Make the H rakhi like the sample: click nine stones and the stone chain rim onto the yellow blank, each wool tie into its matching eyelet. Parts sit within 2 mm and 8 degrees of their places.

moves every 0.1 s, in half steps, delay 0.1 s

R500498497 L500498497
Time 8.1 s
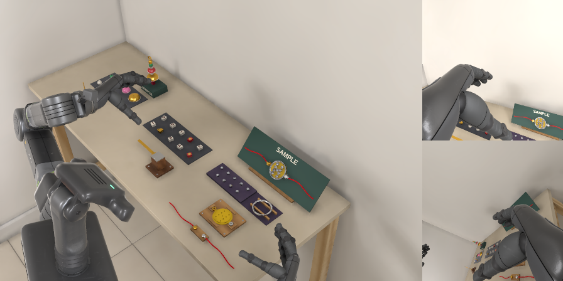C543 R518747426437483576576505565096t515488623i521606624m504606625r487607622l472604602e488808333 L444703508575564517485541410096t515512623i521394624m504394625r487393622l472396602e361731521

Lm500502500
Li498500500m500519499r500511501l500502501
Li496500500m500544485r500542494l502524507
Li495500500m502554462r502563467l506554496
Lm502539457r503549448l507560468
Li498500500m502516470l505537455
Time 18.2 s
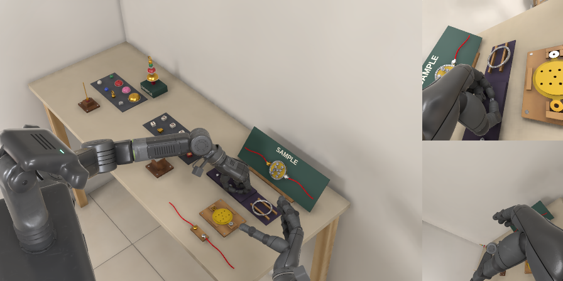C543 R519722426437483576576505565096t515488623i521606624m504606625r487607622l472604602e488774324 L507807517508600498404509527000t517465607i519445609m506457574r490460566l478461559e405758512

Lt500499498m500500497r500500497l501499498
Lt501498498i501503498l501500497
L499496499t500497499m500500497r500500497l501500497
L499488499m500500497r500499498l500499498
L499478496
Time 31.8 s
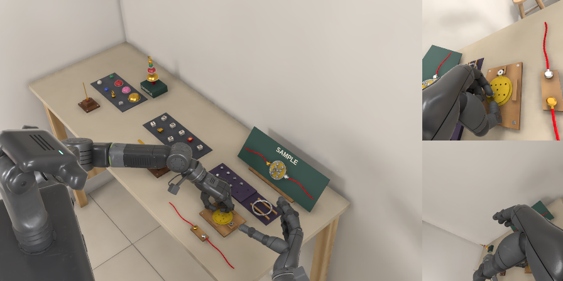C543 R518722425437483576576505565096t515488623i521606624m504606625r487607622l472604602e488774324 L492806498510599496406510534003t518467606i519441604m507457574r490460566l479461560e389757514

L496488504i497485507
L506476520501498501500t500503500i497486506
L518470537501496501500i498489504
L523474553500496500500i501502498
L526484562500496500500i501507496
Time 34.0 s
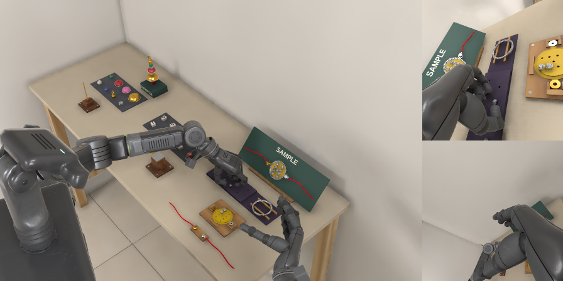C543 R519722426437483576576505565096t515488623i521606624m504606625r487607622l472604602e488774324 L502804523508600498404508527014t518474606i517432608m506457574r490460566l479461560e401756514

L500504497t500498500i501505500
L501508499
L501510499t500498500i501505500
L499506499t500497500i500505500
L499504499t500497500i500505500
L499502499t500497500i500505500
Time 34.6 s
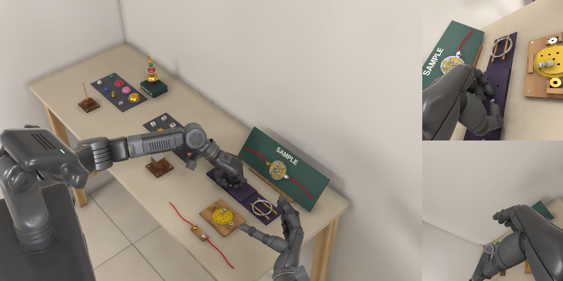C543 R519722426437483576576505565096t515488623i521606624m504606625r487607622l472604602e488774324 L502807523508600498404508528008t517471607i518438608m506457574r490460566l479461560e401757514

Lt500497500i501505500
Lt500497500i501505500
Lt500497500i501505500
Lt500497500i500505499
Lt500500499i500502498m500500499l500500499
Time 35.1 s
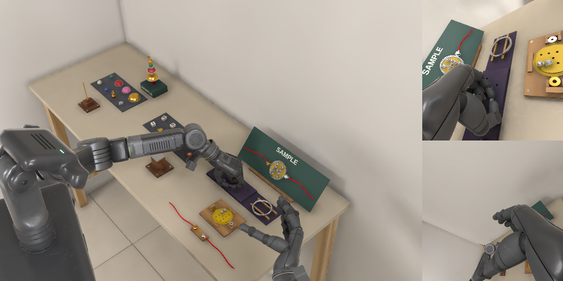C543 R519722426437483576576505565096t515488623i521606624m504606625r487607622l472604602e488774324 L502807523508600498404508527000t517466606i519445608m506457574r490460566l479461560e401757513

Lt500499499m500500497r500500498l500500498
Lr500500497l500500497
L499496499m500500497
L499488499m500500497r500500497l500500498
L499478496500498500500e494488509
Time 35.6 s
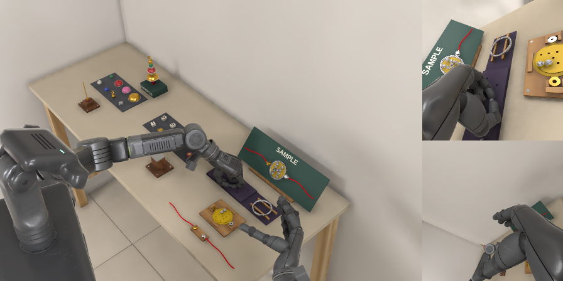C543 R519722426437483576576505565096t515488623i521606624m504606625r487607622l472604602e488774324 L502807523508600498404508527000t517466606i519445608m507457571r491460563l479461557e401757514

L498470487500488500500e485484510
L498468473500476500500
L496470452500472500500
L495478434500472500500
L495484422500472500500
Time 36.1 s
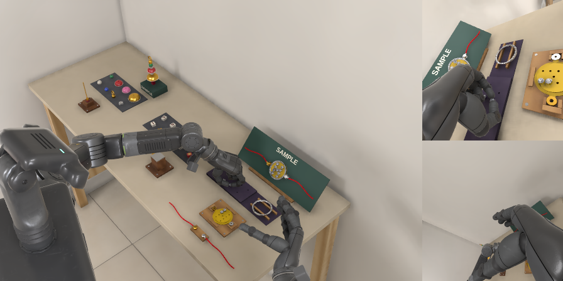C543 R519722426437483576576505565096t515488623i521606624m504606625r487607622l472604602e487774324 L501800516508600499401508511000t517466606i519445608m507457569r491460561l479461556e396755515

L495492419500470500500
L496502421500470500500
L495510428500470500500
L496516446499472499500
L498518470499476499500
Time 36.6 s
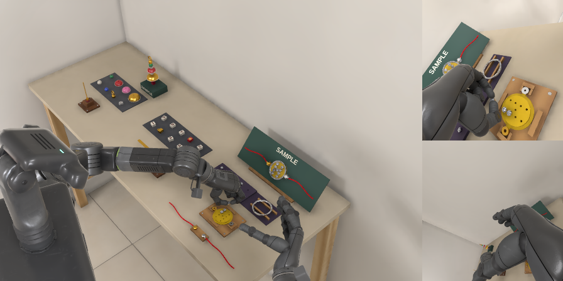C543 R519722426437483576576505565096t515488623i521606624m504606625r487607622l472604602e487774324 L500800498508600501401508488000t517466606i519445608m507457569r491460561l479461556e396761511

L498514487500484500500
L500510494
L500506497
hold
hold
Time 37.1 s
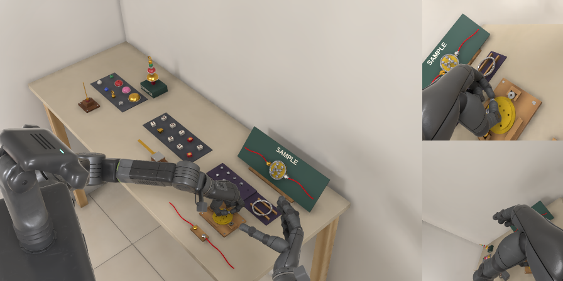C543 R519722426437483576576505565096t515488623i521606624m504606625r487607622l472604602e487774324 L500804494508600502403508476000t517466606i519445608m507457569r491460561l479461556e397766508

hold
L499498499
L499500499
L499504499
L499508499
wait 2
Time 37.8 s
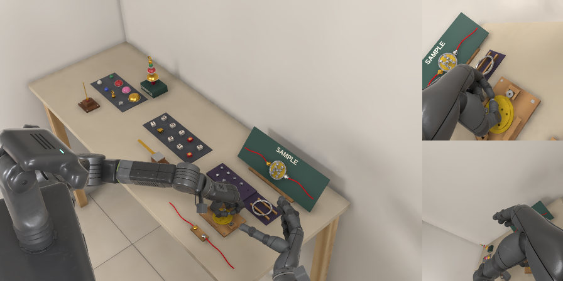C543 R519722426437483576576505565096t515488623i521606624m504606625r487607622l472604602e487774324 L500806494508600502403508476000t517466606i519445608m507457569r491460561l479461556e396766507

hold
Li500502499m500500499r500499499l500499499
Li500501500m500500499r500499500l500500499
Lt500501500i500499500m500500501r500501500l500500501
Lt500502500i500498500m500500501r500501500l500501501
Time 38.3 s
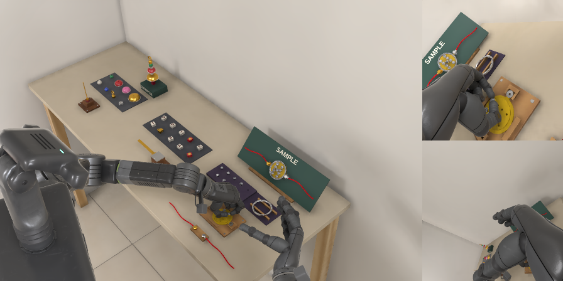C543 R519722426437483576576505565096t515488623i521606624m504606625r487607622l472604602e487774324 L500806494508600502403508476000t517466606i519445608m507457568r491459561l479460555e396766507

Lt500503500i500497500
Lt500502500i499495500m500500502r500500502l500500501
Lt500499500l500500502
Lm500500502
Lt500499500m500500502r500500502l500500502
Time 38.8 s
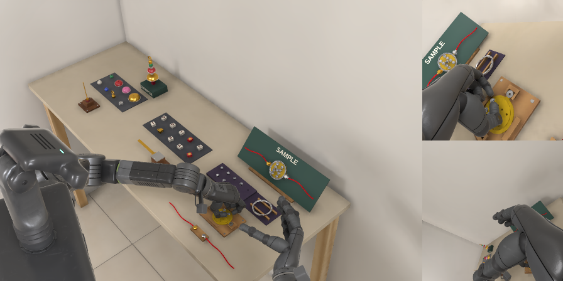C543 R519722426437483576576505565096t515488623i521606624m504606625r487607622l472604602e487774324 L500806494508600502403508476004t517467606i518440608m507457571r491460563l478461558e396766507

L500492500m499500502
L499488499m499500502r499500502l501500501
L493486499m500500502r499500502l501500501
L487488499
L482492499
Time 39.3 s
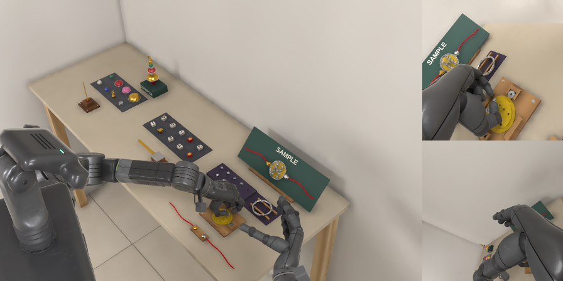C543 R519722426437483576576505565096t515488623i521606624m504606625r487607622l472604602e487774324 L499804494508600502403508476004t517467606i518439608m506457574r490460566l479461560e395765508

L480496497
L486502497
L494506500
L499514499
L499520499
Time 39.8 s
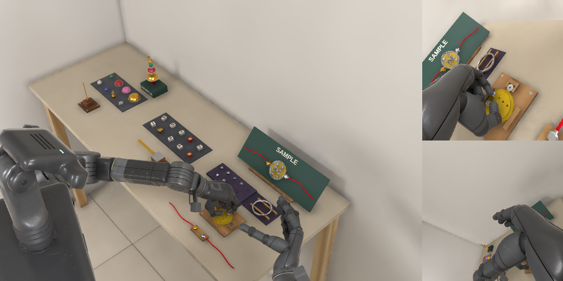C543 R519722426437483576576505565096t515488623i521606624m504606625r487607622l472604602e487774324 L496804494508600502403509476004t517467606i518439608m507457574r490460566l479461560e393765509

L496524499
L496528499
L496526499i499499503
hold
Li499497506
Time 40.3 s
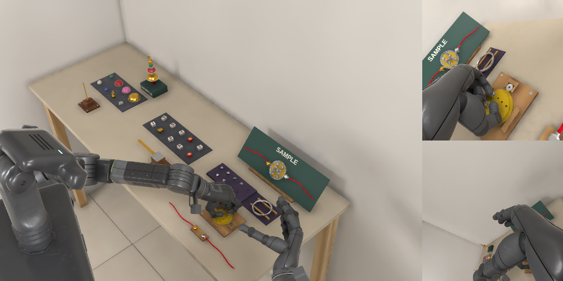C543 R518722425437483576576505565096t515488623i521606624m504606625r487607622l472604602e487774324 L497806494510599502404511476003t517467606i519441604m507457574r490460566l479461560e392766508

hold
L491520497t500504500i498492507
L491504497t500507501i497487507
L494486500500502506500i497486507
L499478521501512504500t500503500i498487506
L502474547501526501500i499491503
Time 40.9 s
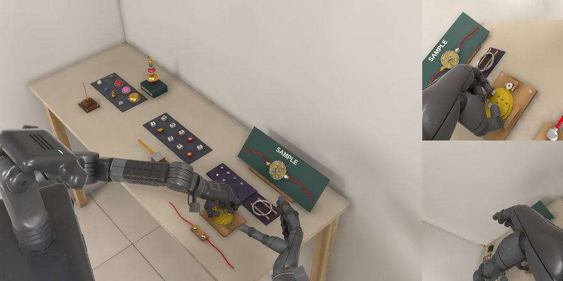C543 R519722426437483576576505565096t515488623i521606624m504606625r487607622l472604602e487774324 L496803495508600502403508479017t517474607i516427611m507457574r490460566l479461560e392764510

L501476576500532500500i501502498
L500482598500532500500i501506496
L502492607500532500500i501506496
L502500607499532499500
L500508586499532499500
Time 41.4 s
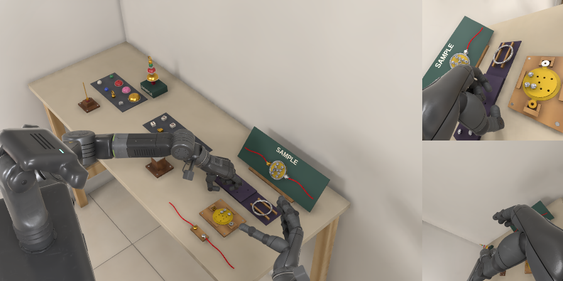C543 R519722426437483576576505565096t515488623i521606624m504606625r487607622l472604602e488774324 L497801517508600500400508505015t517474606i517431608m507457574r490460566l479461560e391753517

L501514557500532500500i500501500
L502514530501526499500
L500510511501518499500
L499506501
hold
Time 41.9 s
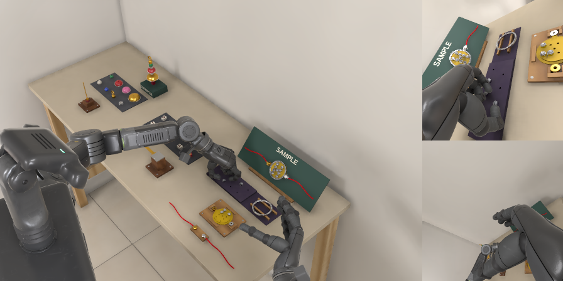C543 R519722426437483576576505565096t515488623i521606624m504606625r487607622l472604602e487774324 L497804529508600497404509527014t517474606i517432608m507457574r490460566l479461560e397752517

hold
hold
L499506499t500495500i500505500
L497512500
L499512499i500505500
L499506499i500505500
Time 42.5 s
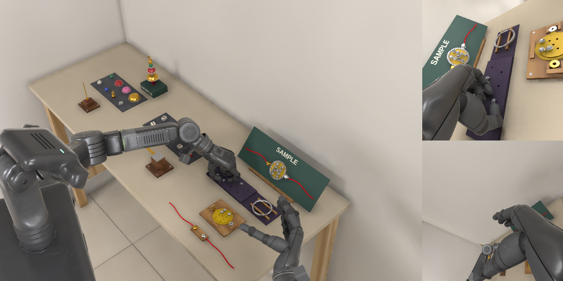C543 R519722426437483576576505565096t515488623i521606624m504606625r487607622l472604602e487774324 L497806529508600497404508527008t517470606i518437608m507457574r490460566l479461560e397753516

L497504497t500499500i500505500
Lt500498500i500505500
L500500497t500497500i500505500
L500500497t501497500i501505500
Lt501497501i501505500
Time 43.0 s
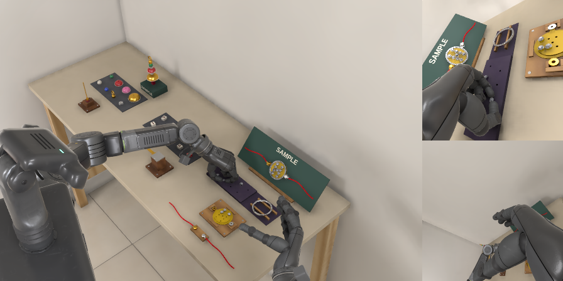C543 R519722426437483576576505565096t515488623i521606624m504606625r487607622l472604602e487774324 L497807529508600497404508527001t517466606i518444608m507457574r490460566l479461560e397754516

Lt500501500i500501499
Lt500499499i500502498m500500498r500499499l500500499
Lm500500497r500500497l500500497
Lm500500497
L499498499m500500497r500500497l501500497
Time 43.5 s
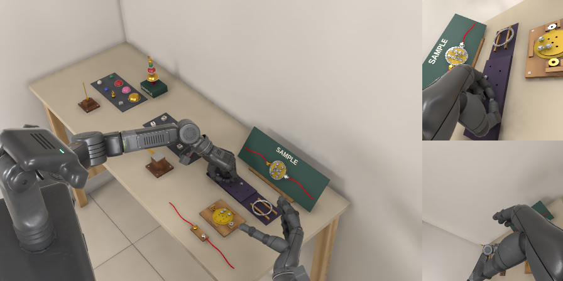C543 R519722426437483576576505565096t515488623i521606624m504606625r487607622l472604602e487774324 L497807529508600497404508527000t517465606i519445608m507457572r490460564l479461558e397754516

L499490499m500500497r500499498l500499498
L500480497
L501470487
L500470472
L501472450
